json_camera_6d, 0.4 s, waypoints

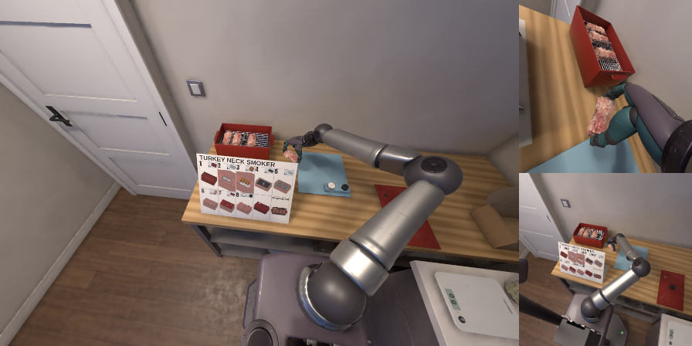R 168 -92 891, 1 61 80, -63 -62 47, 84, tips 15 -1 125, 24 97 126, 6 99 125, -10 43 56, -22 41 51. Base. Camera 793, 0 -60 -80
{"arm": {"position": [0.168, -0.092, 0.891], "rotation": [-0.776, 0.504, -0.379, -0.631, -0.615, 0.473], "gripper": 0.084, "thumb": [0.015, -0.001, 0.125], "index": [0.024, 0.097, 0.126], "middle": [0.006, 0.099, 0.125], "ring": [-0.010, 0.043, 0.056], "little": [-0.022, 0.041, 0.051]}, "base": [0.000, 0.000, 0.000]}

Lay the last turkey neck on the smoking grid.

{"arm": {"position": [0.064, -0.202, 0.925], "rotation": [-0.992, 0.106, -0.074, -0.129, -0.792, 0.597], "gripper": 0.070, "thumb": [0.015, 0.009, 0.126], "index": [0.023, 0.092, 0.127], "middle": [0.006, 0.093, 0.125], "ring": [-0.010, 0.044, 0.055], "little": [-0.021, 0.041, 0.051]}, "base": [0.000, 0.000, 0.000]}
